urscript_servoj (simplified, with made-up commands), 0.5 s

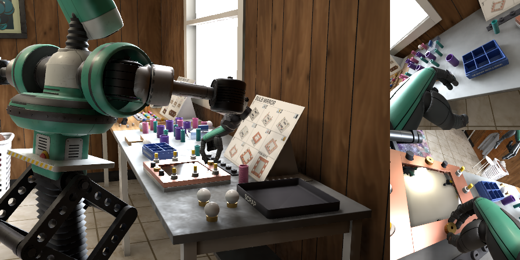R joints 87 34 -95 69 124 -69 -86, 529 -105 815, 0 0 -100, -34 94 0, 15, tips 14 32 124, 25 64 126, 5 60 125, -9 40 60, -21 40 54. L joints 96 99 -94 126 73 -49 23, 441 358 915, 1 -1 -100, -98 17 -1, 61, tips 15 -9 125, 24 -85 125, 6 -84 125, -10 -41 66, -21 -39 60. Torso joints 226. Base. Camera -628 -1107 1222, 72 67 -19, 68 -73 -1
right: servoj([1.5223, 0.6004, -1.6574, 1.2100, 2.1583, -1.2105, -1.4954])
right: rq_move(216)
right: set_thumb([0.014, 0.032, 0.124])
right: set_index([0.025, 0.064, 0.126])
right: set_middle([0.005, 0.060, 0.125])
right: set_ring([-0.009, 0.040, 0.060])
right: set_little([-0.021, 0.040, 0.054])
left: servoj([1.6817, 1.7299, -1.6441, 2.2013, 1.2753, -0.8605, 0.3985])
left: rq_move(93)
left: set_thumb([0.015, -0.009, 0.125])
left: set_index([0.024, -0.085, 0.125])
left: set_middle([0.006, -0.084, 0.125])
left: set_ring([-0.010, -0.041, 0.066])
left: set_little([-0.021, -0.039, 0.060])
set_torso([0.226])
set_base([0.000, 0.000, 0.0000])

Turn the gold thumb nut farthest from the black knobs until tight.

right: servoj([1.7422, 0.8162, -1.9798, 1.6707, 1.7647, -0.5555, -0.3471])
right: rq_move(255)
right: set_thumb([0.017, 0.051, 0.117])
right: set_index([0.022, 0.050, 0.121])
right: set_middle([0.005, 0.053, 0.122])
right: set_ring([-0.010, 0.040, 0.058])
right: set_little([-0.021, 0.041, 0.052])
left: servoj([1.6823, 1.7271, -1.6430, 2.2001, 1.2747, -0.8629, 0.3999])
left: set_middle([0.006, -0.085, 0.126])
set_base([0.000, 0.000, -0.0001])
